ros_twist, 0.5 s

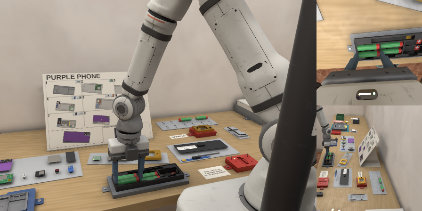R 348 275 844, 0 0 -100, 2 -100 0, 64. Camera -317 445 1299, 89 -34 -32, -34 -94 5

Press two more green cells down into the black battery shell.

twist: {linear: {x: 0.001, y: 0.000, z: 0.001}, angular: {x: 0.00, y: 0.00, z: 0.00}}
gripper: {position: 0.079}
